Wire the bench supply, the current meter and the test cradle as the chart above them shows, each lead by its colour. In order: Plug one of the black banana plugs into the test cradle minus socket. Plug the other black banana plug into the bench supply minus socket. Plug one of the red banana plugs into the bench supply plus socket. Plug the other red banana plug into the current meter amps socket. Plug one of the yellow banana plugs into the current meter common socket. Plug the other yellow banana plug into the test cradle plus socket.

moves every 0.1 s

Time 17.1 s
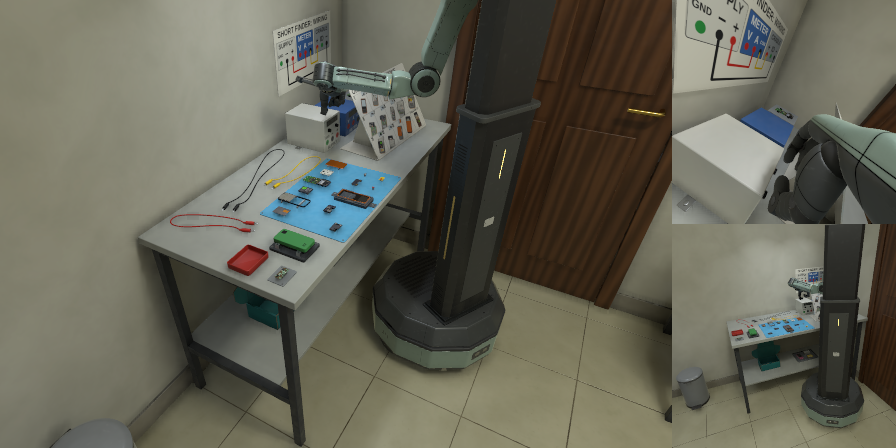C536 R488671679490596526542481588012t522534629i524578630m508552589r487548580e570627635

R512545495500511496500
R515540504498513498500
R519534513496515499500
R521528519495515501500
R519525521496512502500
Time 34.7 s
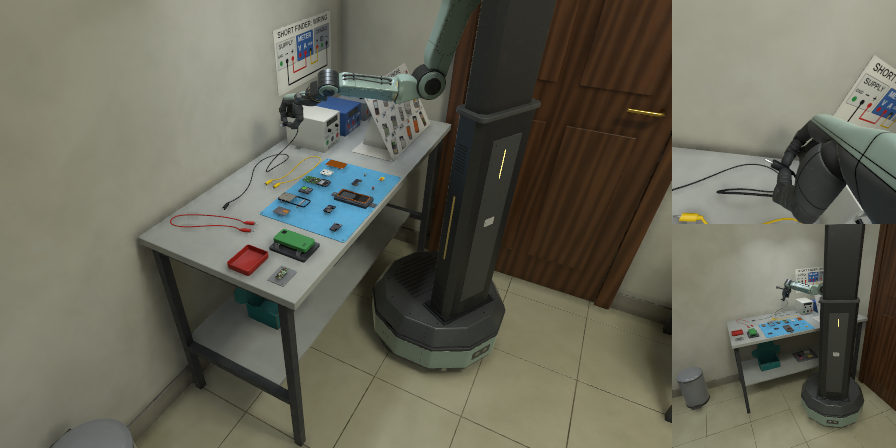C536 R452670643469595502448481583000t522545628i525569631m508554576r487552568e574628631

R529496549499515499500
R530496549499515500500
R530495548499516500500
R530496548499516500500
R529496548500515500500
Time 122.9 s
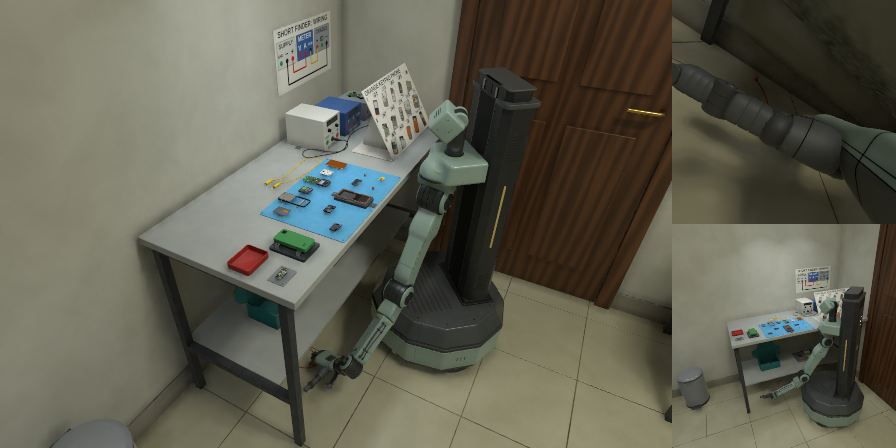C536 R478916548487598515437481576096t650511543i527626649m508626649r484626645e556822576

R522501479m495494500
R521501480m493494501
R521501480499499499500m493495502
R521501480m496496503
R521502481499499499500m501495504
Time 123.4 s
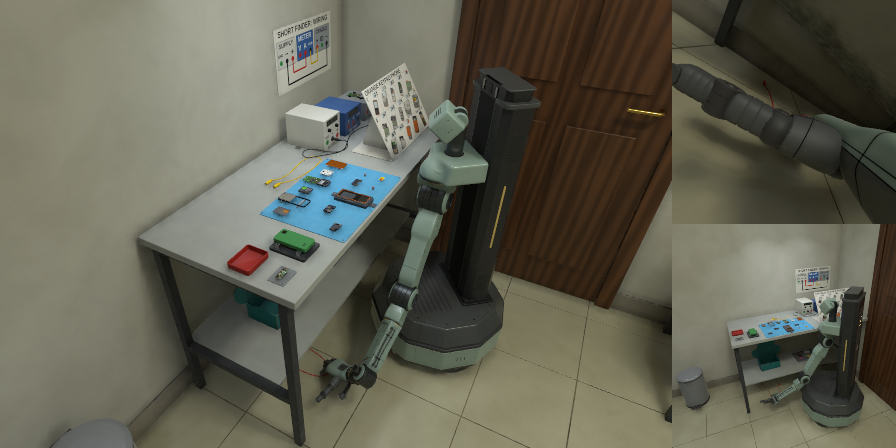C536 R490916537487598514437481575096t650511543i527626649m500626650r484626646e560821570

R521502481499498499500m506494503
R520502482m507491502
R519502483498499499500m507490501
R514502486m506491500
R509502491499499499500m503493500
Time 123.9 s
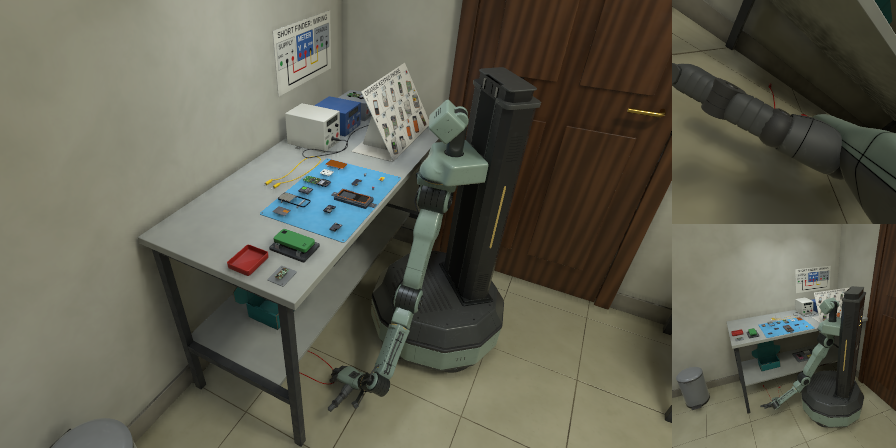C536 R500916528487598514435481573097t650511543i527626649m509628651r484626646e564819565

R504502495m499493500
Rm494493500
Rm493493500
Rm493493500
Rm493494500
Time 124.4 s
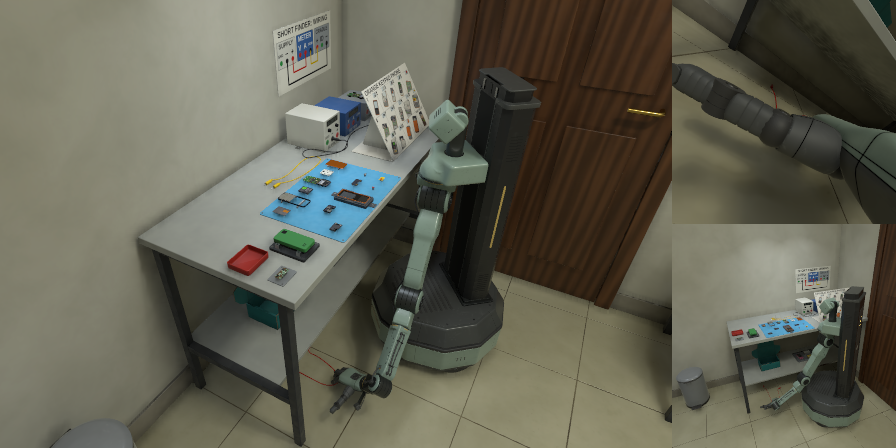C536 R502916527487598514434481573095t650511543i527626649m504624649r484626646e564819564

Rm495496501
Rm498498501
Rm502501502
Rm505501502
Rm507502502
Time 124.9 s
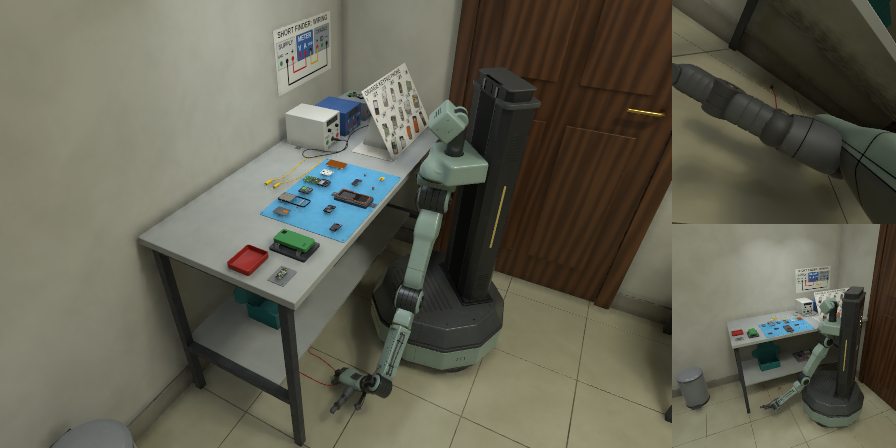C536 R502916526487598514434481573095t650511543i527626649m503624650r484626646e564818564

Rm507504500
R498500501m507504499
R497496501m504503498
R495489503498501499500m498500499
R492485506497504498500m495498500
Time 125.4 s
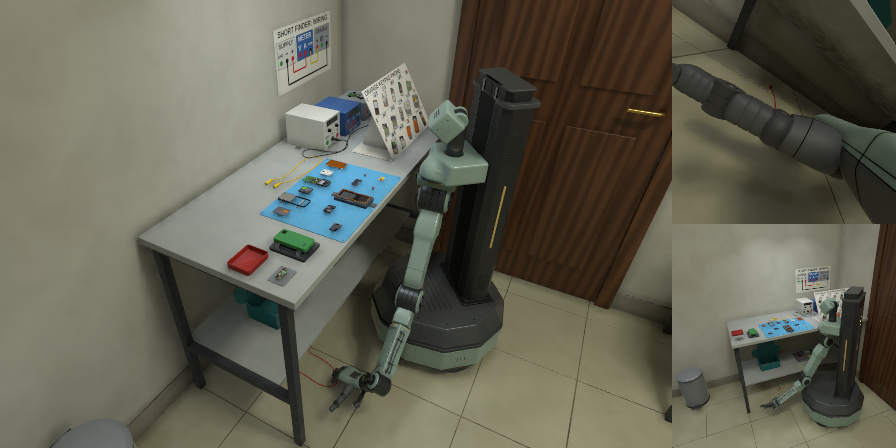C536 R501914527488598513435483574097t650511543i527626649m510629649r484626646e565821567

R487485510496510497500
R482486514495514496500m497498500
R480487515493517495500
R481489516493517496500
R485492512495513497500
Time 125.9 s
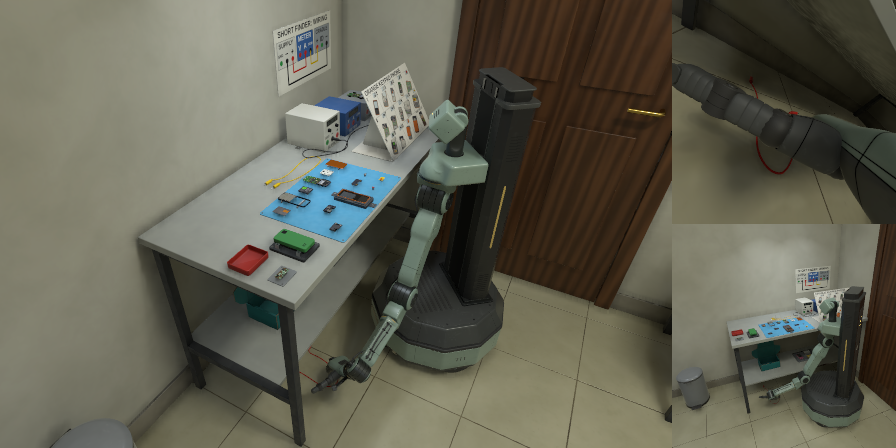C536 R493907533497600504453495588096t650511543i527626649m505626650r484626646e558821573

R491495508496508498500
hold
hold
hold
Rt499498504i498500500m500493500r499494501
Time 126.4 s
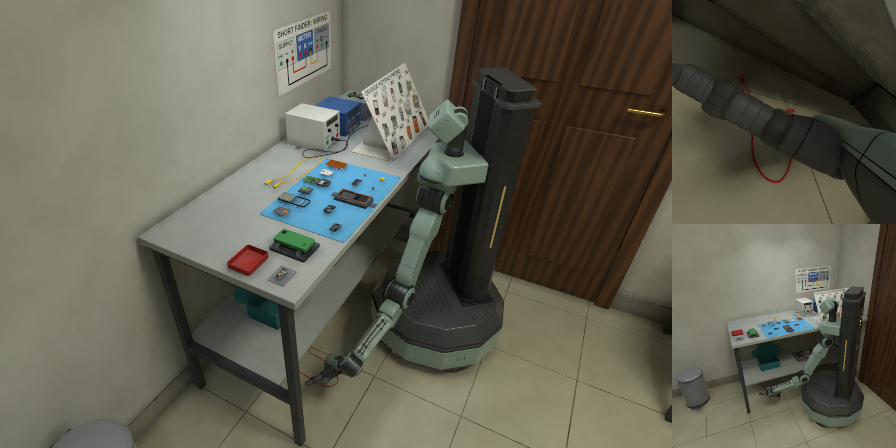C536 R490905536500600500462500593096t650511543i527626649m505626650r484626646e557821574

Rt485484541i492500499m501440477r500441486
Rt458474572m503428444r502422447
Rt424476583r503441437
Rt396491562i499502499
Rt413502533m500497492r501499482
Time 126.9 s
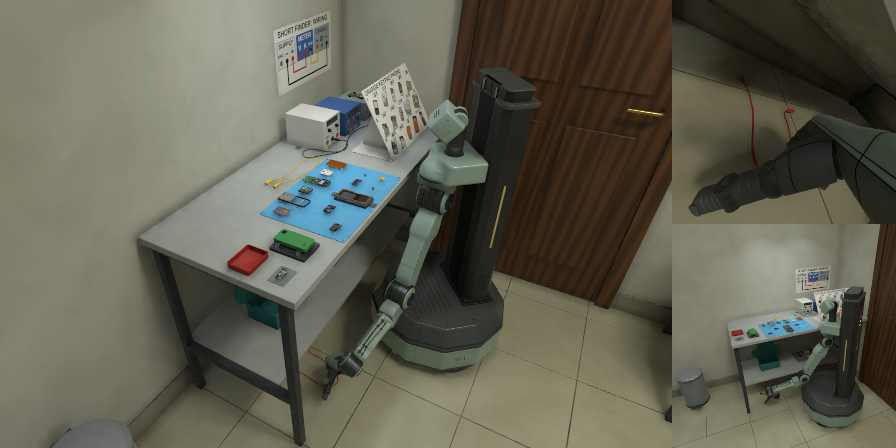C536 R490905536500600500462500593087t591482627i519622649m508553597r486548590e557821574

Rm500500495
Rt481503502r500501497
Rt494501500
Rr500500499
Ri499500500
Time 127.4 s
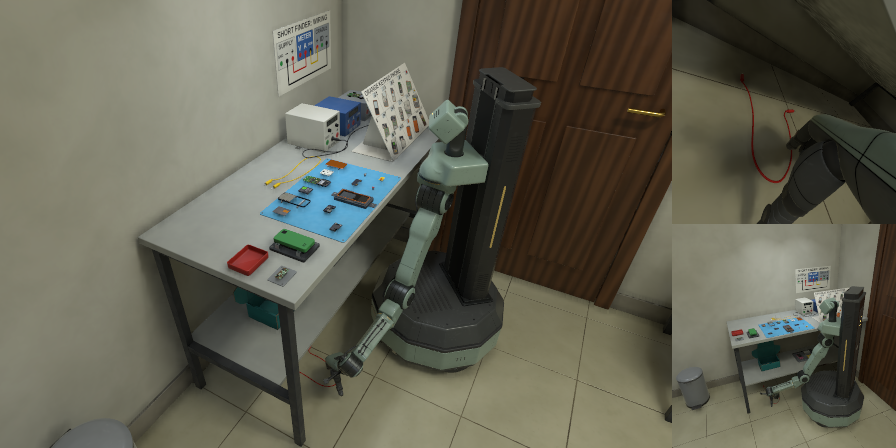C536 R490905536500600500462500593082t520486647i520621650m508553590r486549580e557821574

Rt500504501i500497500
R499501500t500507501i500493500
R499502500500499500500t499510501i500491500
R500502500t500511501i500490500
R501502501i500490500
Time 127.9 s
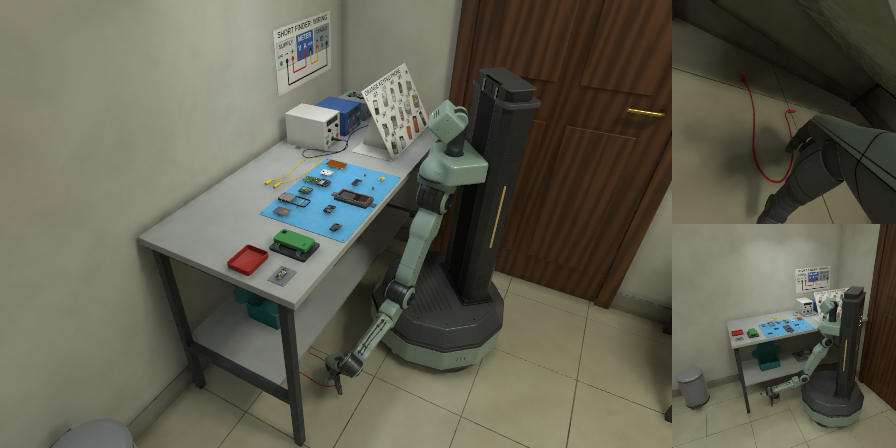C536 R490906536500600500461500592065t519497650i519611650m508553590r487548580e557821574

R501502500500499500500t500505499i500490498
R500502500t500503498i500490492
R500502500t500506499i501490487
R500501500500499500500t500508499i502491483
R500501500t500509495i503491488
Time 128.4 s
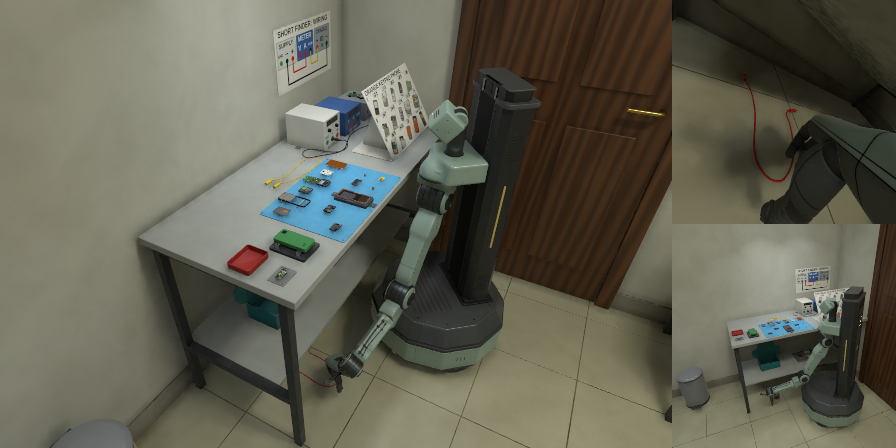C536 R490907536500600500460500592046t520508648i521592636m508553590r487548580e557821574

R500502500t501511488i502491494
R500502500500499500500t501511482i501490499
R500502500t502510485i501493500
R500502500t501509491i500495500
R500502500500499500500t501510497i501496500
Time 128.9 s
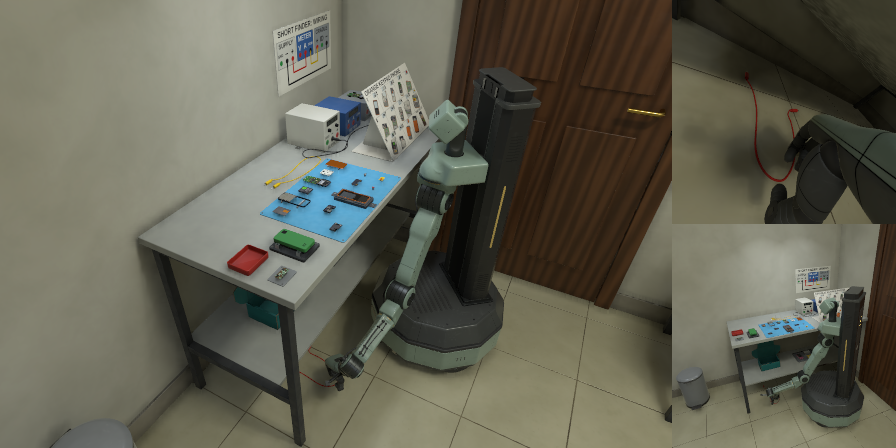C536 R490908536500600500459500591023t522525629i523580630m508553590r487548580e557821574

R500502500t500508499i500497500
R500502500t500503500
R500501500500499500500t500502500
R500501500t500502500
R500502500t500504500
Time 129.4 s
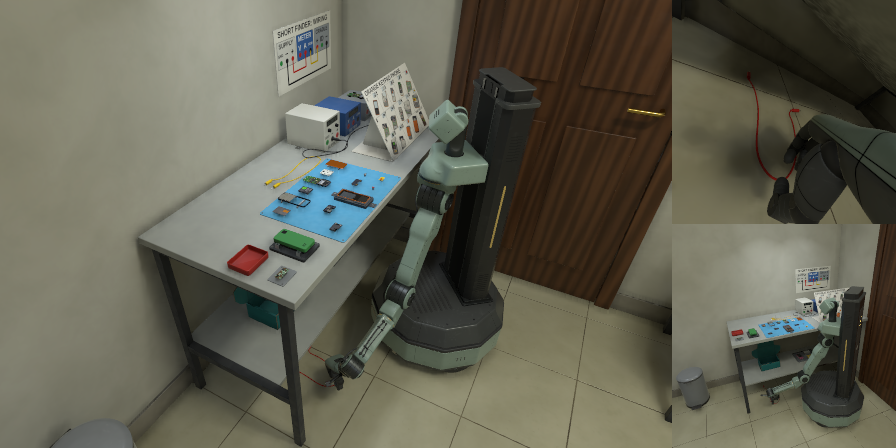C536 R490909536500600500457500590013t522533628i523577630m508553590r487548580e557821574

R500502500500499500500t501503499i501496499m500500499r500500499
R500502500t500501500i500500501m500500499r500500501
R500502500t500502499i500498499r500500499
R500502500500499500500t500500501i500502501m500500501r500500501
R500502500i500501500
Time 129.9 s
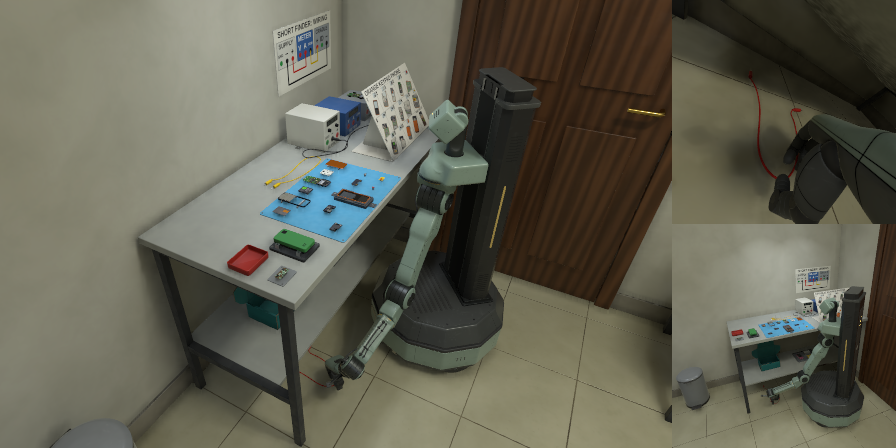C536 R490910536500600500456500590009t522536628i524575630m508553589r487548579e557821574

R500502500500499500500
R500504500
R500508500
R500510500
R500511500
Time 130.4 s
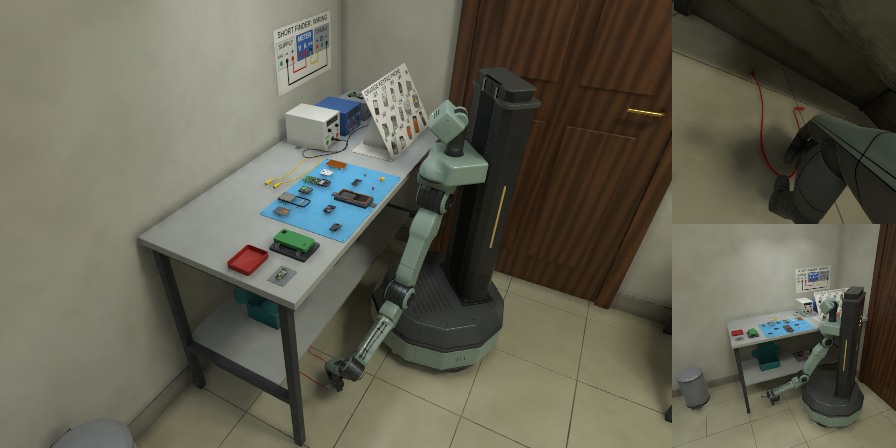C536 R490913536500600500455500589010t523536629i524577631m508553590r487548580e556820572

R500510500
R500507500
R500505500
hold
R500501500
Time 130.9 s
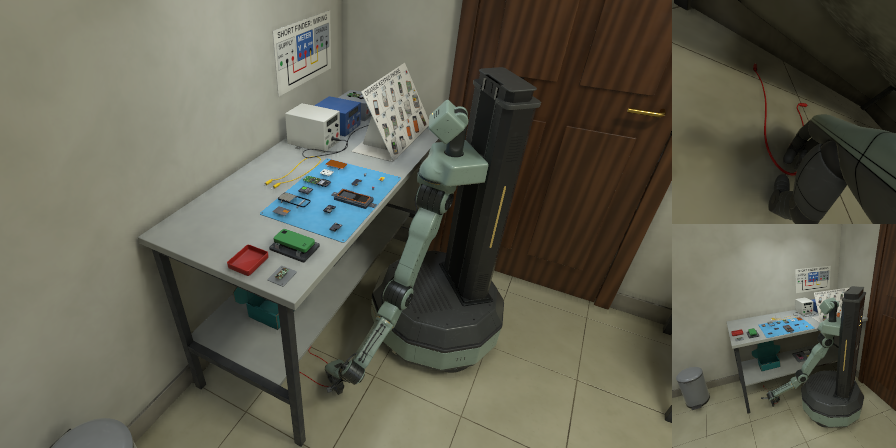C536 R490917536500600500455500589010t523536629i524577631m508553590r487548580e554818570

hold
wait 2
Rt500504500i500496500
R500501500t500505500i501495500
hold
Ri501495500
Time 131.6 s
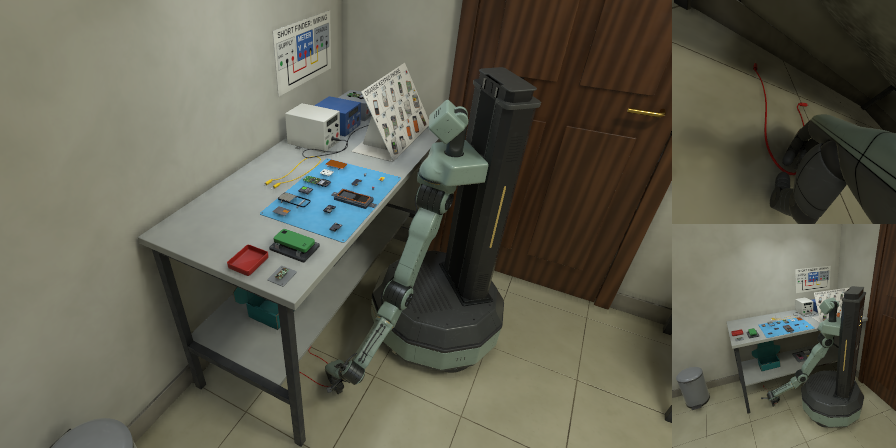C536 R490918536500600500455500589003t523540629i524572631m508553590r487548580e554818570

Ri500495500
Rt500502500i500495500
Rt500503500i500495500
Rt500504500i501495500
R500501500t500504500
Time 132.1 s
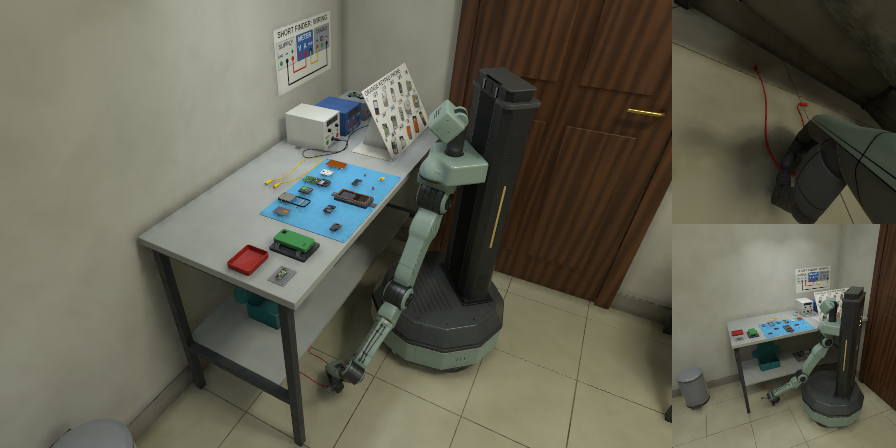C536 R490918536500600500455500589000t523543629i525565631m508553590r487548580e554818570

Rt500505500i501495500
Ri500496500
Rt500505499i500496499
R500501500t500506499i500499499
Rt500504498i500497498m500500499r500500499
Rt501508495i502492495m500500496r500500497
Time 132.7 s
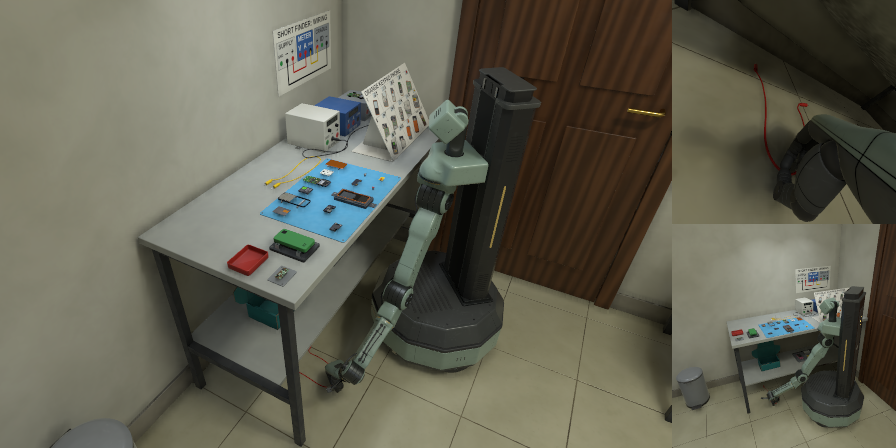C536 R490917536500600500455500589000t522547630i525563631m508553589r487548580e554818570

R500501501500500500500t502512492i503487492r500500496
R500499500t502515490i503485490m500500496r500500496
R500497500m500500496r500500496
R501495500m500500496r500500497
R501493499m500500496r500500497
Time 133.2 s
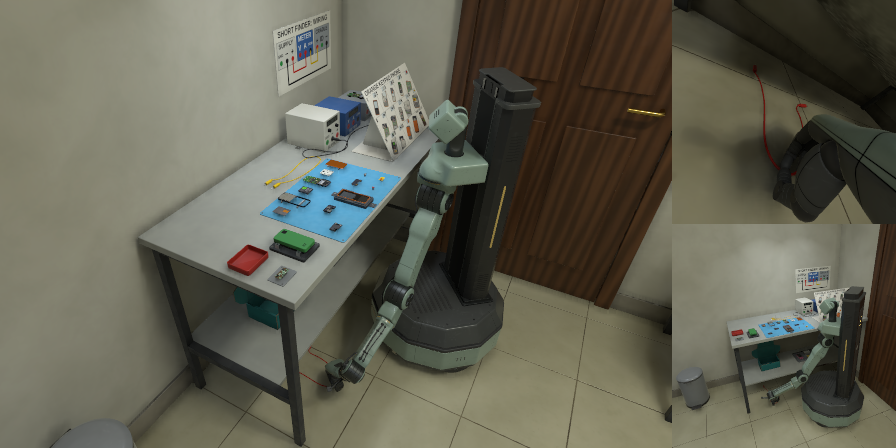C536 R490916536500600500455500589000t523547629i526562631m508553582r487548574e555819571

R502490499m500500496r500501497
R504488498m500500496r500501497
R505487495m500500497r500501497
R508485492500498501500m500501497r500501497
R512483489500497503500
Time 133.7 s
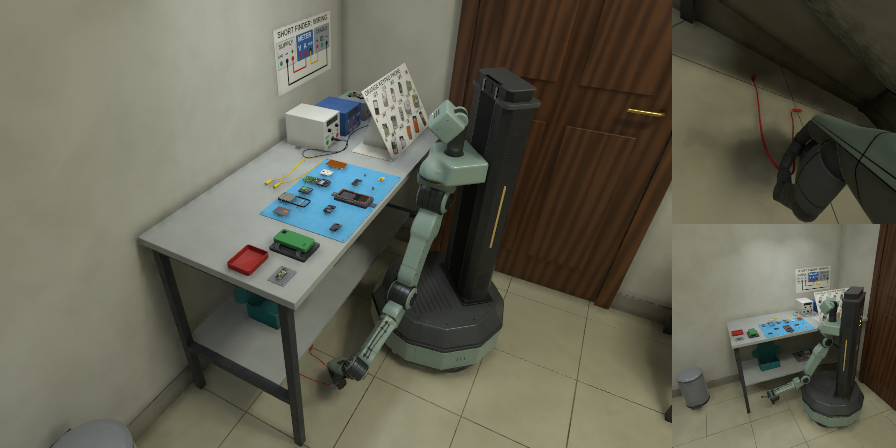C536 R493909534499600500454500589000t523547629i526562631m508553577r487550569e559822574

R515481485500496504500m500501498r500501498
R518481482501494504500r500502499
R521481479501493506500
R523481477500492507500
R524480476499491506500
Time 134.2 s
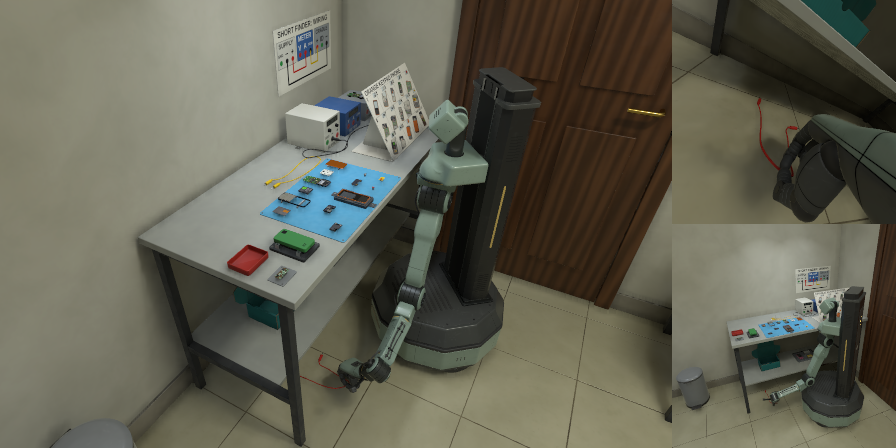C536 R504897522487599499443493582000t523547629i526562631m508554576r487552567e568825575

R523480476498490506500
R523481477498490506500
R523481476498490505500
R522481476497490505500
R521481476496490504500
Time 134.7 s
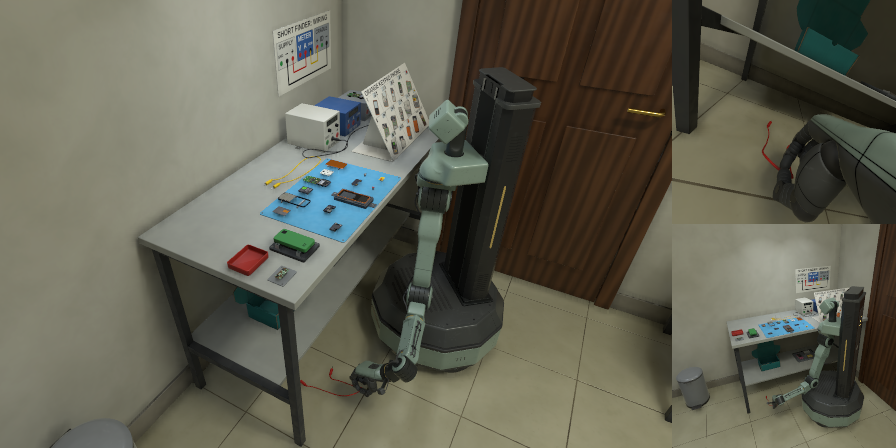C536 R515887510478597492430490571000t523547629i526562631m508554576r487552567e577828577

R521482477496490504500
R520482479496490504500
R518485482497492503500
R514488485497494502500
R509492489498495501500
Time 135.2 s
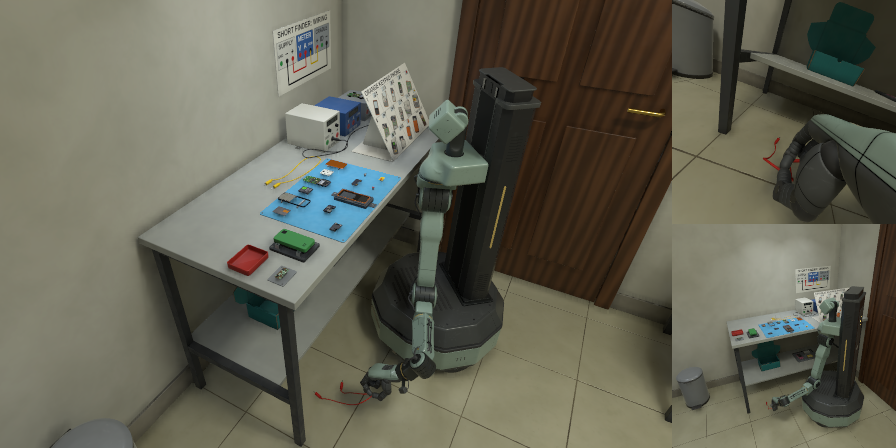C536 R526878498474595482419489558000t523547629i526562631m508554576r487552567e582828578

R506495494499497501500
R503497497
R500499499499500500500
hold
hold
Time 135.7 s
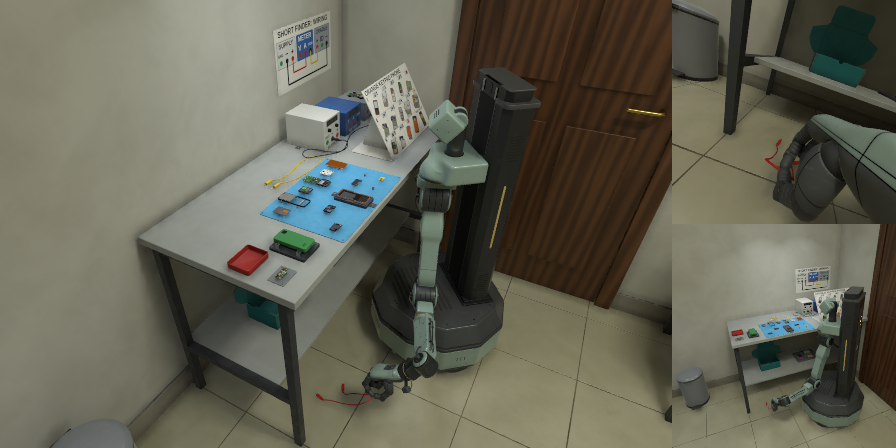C536 R527876496474594480419489557000t523547629i526562631m508554576r487552567e583829579

hold
hold
hold
hold
hold
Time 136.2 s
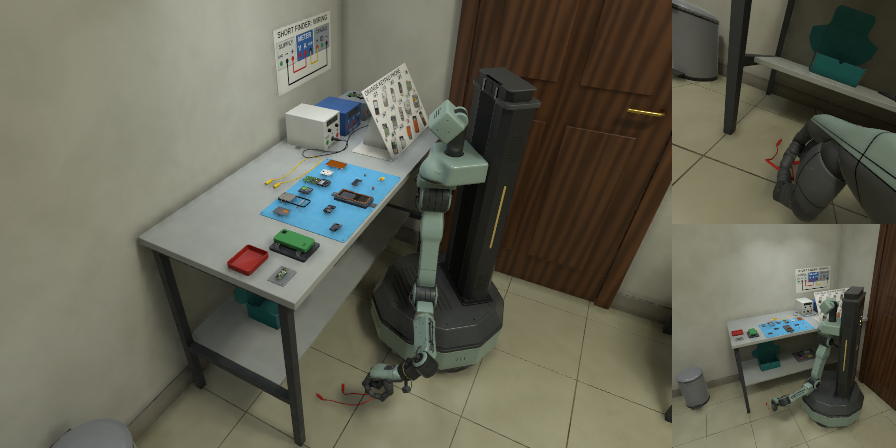C536 R527876496474594480419489557000t523547629i526562631m508554576r487552567e583829579

hold
hold
hold
hold
hold
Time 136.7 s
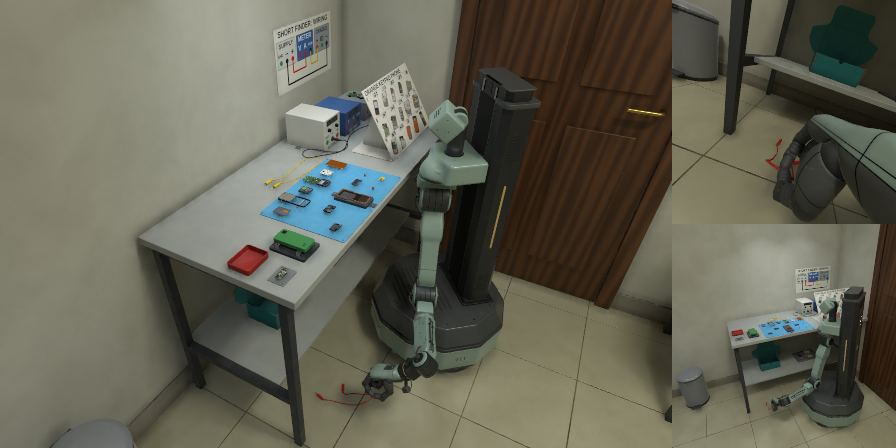C536 R527877496474594480419489557000t523547629i526562631m508554576r487552567e583829579

hold
R500498500
R500495500e500496500
R500492500e500491500
R500489500e500488500
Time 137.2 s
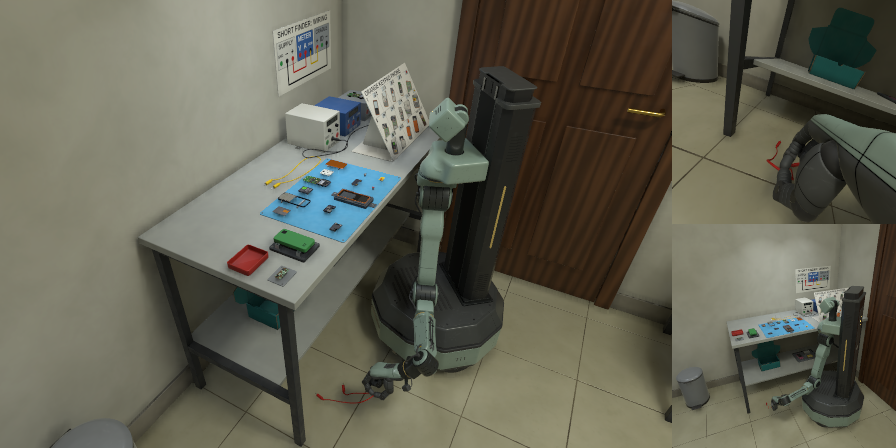C536 R527874496474594480419489557000t523547629i526562631m508554576r487552567e583827579

R500487500e500486500
R500483500e500483500
R500480500e500481500
R500477500e500480500
R500475500e500480500
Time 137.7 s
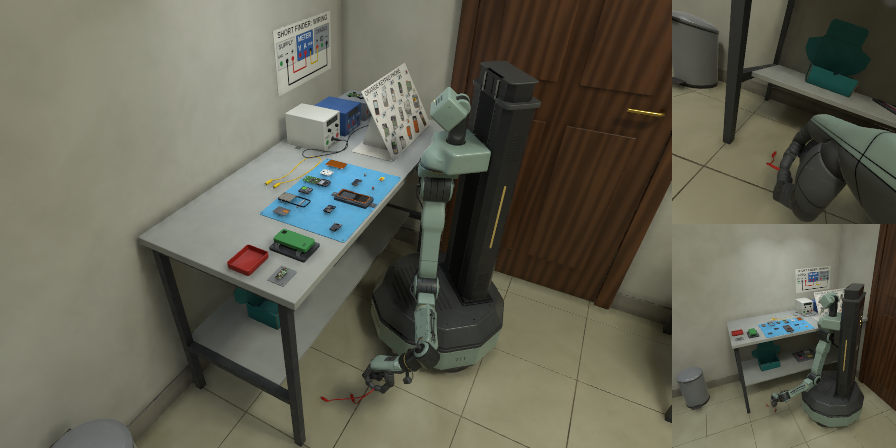C536 R527863496474594480419489557000t523547629i526562631m508554576r487552567e583817579

R500477500e500480500
R500480500e500480500
R500480500e500480500
R500480500e500480500
R500480500e500480500
